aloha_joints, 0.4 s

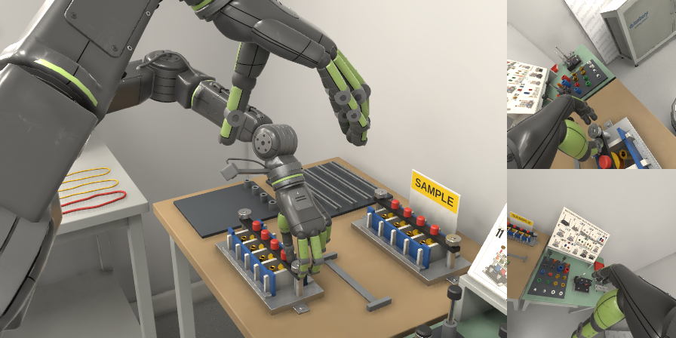R joints 133 50 -83 102 -84 101 -128, 424 -220 1335, 0 0 -100, 100 0 0, 96, tips 15 -12 123, 21 106 124, 4 106 125, -13 107 122, -28 104 102. L joints 87 48 -103 97 103 -40 -28, 492 134 933, 1 -1 -100, -37 93 -1, 34, tips 16 -22 124, 24 -71 126, 6 -71 125, -10 -40 65, -21 -40 59. Torso joints 461. Base. Camera 345 -737 1542, 7 90 -43, 99 -10 -3
[1.519, 0.841, -1.792, 1.697, 1.799, -0.705, -0.485, 0.35, 0.016, -0.022, 0.124, 0.024, -0.071, 0.126, 0.006, -0.071, 0.125, -0.010, -0.040, 0.065, -0.021, -0.040, 0.059, 2.323, 0.876, -1.444, 1.773, -1.462, 1.760, -2.229, 1.00, 0.015, -0.012, 0.123, 0.021, 0.106, 0.124, 0.004, 0.106, 0.125, -0.013, 0.107, 0.122, -0.028, 0.104, 0.102, 0.461, 0.000, 0.000, 0.000]

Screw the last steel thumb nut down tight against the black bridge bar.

[1.537, 0.846, -1.781, 1.707, 1.804, -0.727, -0.474, 0.35, 0.015, -0.022, 0.125, 0.024, -0.071, 0.126, 0.006, -0.071, 0.126, -0.010, -0.040, 0.066, -0.021, -0.039, 0.060, 2.323, 0.876, -1.444, 1.774, -1.462, 1.760, -2.229, 1.00, 0.015, -0.012, 0.123, 0.021, 0.106, 0.124, 0.004, 0.106, 0.125, -0.013, 0.107, 0.122, -0.028, 0.104, 0.102, 0.461, 0.000, 0.000, 0.000]
